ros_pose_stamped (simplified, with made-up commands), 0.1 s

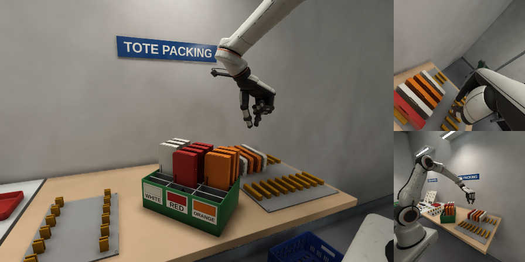R 590 -273 242, -8 -4 -100, -15 -99 5, 3, tips 21 48 177, 22 84 178, 8 62 105, -14 57 94, -30 56 84. Base. Camera 146 399 395, 74 -63 -24, -64 -77 2
pose: {position: {x: 0.5900, y: -0.2730, z: 0.2423}, orientation: {x: 0.996, y: -0.078, z: -0.037, w: 0.021}}
gripper: {position: 0.0034}
thumb: {thumb_x: 0.0214, thumb_y: 0.0482, thumb_z: 0.1769}
index: {index_x: 0.0223, index_y: 0.0839, index_z: 0.1781}
middle: {middle_x: 0.0084, middle_y: 0.0621, middle_z: 0.1051}
ring: {ring_x: -0.0141, ring_y: 0.0572, ring_z: 0.0937}
little: {little_x: -0.0303, little_y: 0.0559, little_z: 0.0842}
base: {forward: 0.0000, left: 0.0000, turn_left: 0.000}

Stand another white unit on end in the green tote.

pose: {position: {x: 0.5894, y: -0.3195, z: 0.2144}, orientation: {x: 0.994, y: -0.108, z: -0.021, w: 0.019}}
gripper: {position: 0.0033}
thumb: {thumb_x: 0.0214, thumb_y: 0.0484, thumb_z: 0.1769}
index: {index_x: 0.0226, index_y: 0.0847, index_z: 0.1785}
middle: {middle_x: 0.0083, middle_y: 0.0619, middle_z: 0.1050}
ring: {ring_x: -0.0142, ring_y: 0.0573, ring_z: 0.0937}
little: {little_x: -0.0301, little_y: 0.0557, little_z: 0.0846}
base: {forward: -0.0002, left: 0.0001, turn_left: 0.000}
